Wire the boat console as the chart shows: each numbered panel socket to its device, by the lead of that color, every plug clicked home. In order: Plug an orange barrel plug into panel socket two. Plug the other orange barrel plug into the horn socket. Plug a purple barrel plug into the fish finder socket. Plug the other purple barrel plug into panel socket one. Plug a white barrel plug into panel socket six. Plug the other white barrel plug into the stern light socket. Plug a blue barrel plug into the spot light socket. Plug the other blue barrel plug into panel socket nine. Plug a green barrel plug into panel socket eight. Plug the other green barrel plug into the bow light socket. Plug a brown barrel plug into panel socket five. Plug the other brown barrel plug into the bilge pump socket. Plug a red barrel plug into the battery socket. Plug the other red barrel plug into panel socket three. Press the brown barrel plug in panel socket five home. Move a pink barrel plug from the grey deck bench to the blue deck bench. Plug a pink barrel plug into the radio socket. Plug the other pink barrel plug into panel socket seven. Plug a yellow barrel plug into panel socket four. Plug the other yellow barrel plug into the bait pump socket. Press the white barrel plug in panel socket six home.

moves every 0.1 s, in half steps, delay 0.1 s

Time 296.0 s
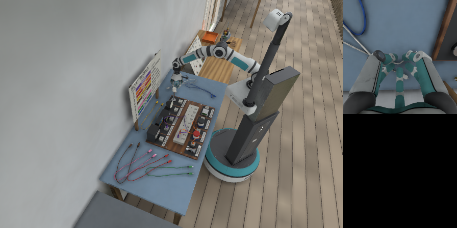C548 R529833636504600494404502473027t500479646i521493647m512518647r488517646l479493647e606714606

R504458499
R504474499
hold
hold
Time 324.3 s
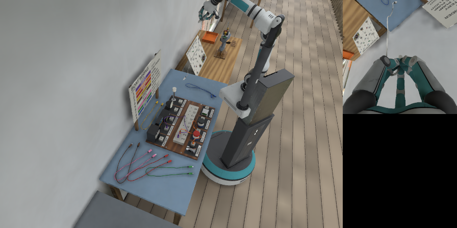C548 R567675644461588528419453535000t500492645i507498644m505506644r498508644l492496645e665657567

hold
hold
hold
hold
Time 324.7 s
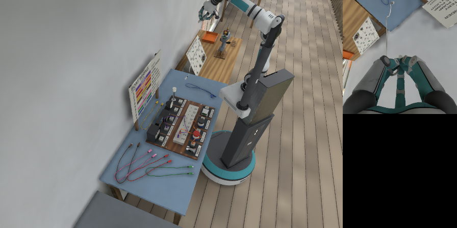C548 R567675644461588528419453535000t500493645i507497644m505506644r498508644l492496645e665657567

Rt500521484i473509476m482477476r515475476l529511474
Rt500520485i474509477m483478477r514476477l528511476
hold
hold
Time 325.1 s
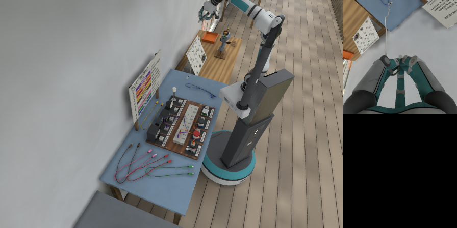C548 R567675644461588528419453535000t500493645i507498644m505506644r497508644l492496645e665657567

Ri474509478
hold
hold
hold
